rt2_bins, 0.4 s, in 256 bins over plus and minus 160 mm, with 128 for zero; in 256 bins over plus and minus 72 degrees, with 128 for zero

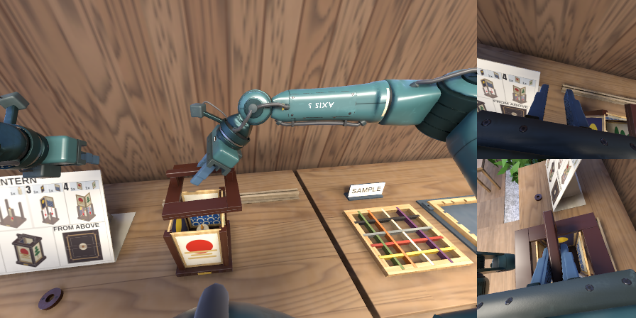R 432 53 324, -3 64 -77, 100 2 -1, 16. L 482 311 356, 70 0 -71, 0 -100 0, 28. Base. Camera 116 -10 609, 79 -9 -60, -11 -99 0

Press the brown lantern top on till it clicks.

0 124 147 133 128 128 126 240 128 128 128 128 128 128 190 128 128 128
